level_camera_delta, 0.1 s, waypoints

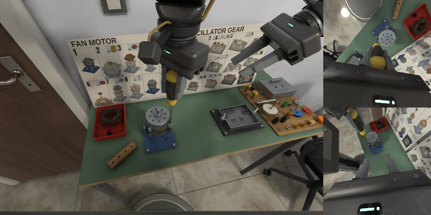R 199 194 300, -71 71 0, 0 0 100, 46. L 27 227 246, 0 100 -1, -71 0 71, 29. Base. Head 0 50. Camera 510, 0 77 64, 100 0 0

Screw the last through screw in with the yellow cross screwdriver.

R500500500500500499500 L499508500500501500471 B500500499 E500498
